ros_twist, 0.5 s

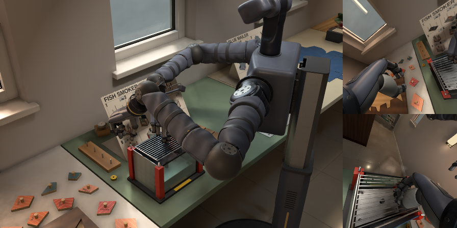R 387 175 194, -3 7 -100, -53 85 8, 6, tips 15 35 124, 24 59 125, 6 53 125, -10 43 56, -22 42 51. L 441 380 331, -1 0 -100, -99 17 1, 22, tips 15 -28 124, 24 -66 125, 7 -66 125, -10 -40 66, -22 -39 60. Base. Camera -74 1307 1062, 30 -79 -53, -94 -35 -1

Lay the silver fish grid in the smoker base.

right_twist: {linear: {x: 0.001, y: 0.001, z: -0.018}, angular: {x: 0.00, y: 0.02, z: 0.00}}
right_gripper: {position: 0.000}
right_thumb: {thumb_x: 0.000, thumb_y: 0.000, thumb_z: 0.000}
right_index: {index_x: 0.000, index_y: 0.000, index_z: 0.000}
right_middle: {middle_x: 0.000, middle_y: 0.000, middle_z: 0.000}
right_ring: {ring_x: 0.000, ring_y: 0.000, ring_z: 0.000}
right_little: {little_x: 0.000, little_y: 0.000, little_z: 0.000}
left_twist: {linear: {x: 0.000, y: 0.000, z: 0.000}, angular: {x: 0.00, y: 0.00, z: 0.00}}
left_gripper: {position: 0.022}
left_thumb: {thumb_x: 0.000, thumb_y: 0.000, thumb_z: 0.000}
left_index: {index_x: 0.000, index_y: 0.000, index_z: 0.000}
left_middle: {middle_x: 0.000, middle_y: 0.000, middle_z: 0.000}
left_ring: {ring_x: 0.000, ring_y: 0.000, ring_z: 0.000}
left_little: {little_x: 0.000, little_y: 0.000, little_z: 0.000}
cmd_vel: {linear: {x: 0.000, y: 0.000}, angular: {z: 0.000}}
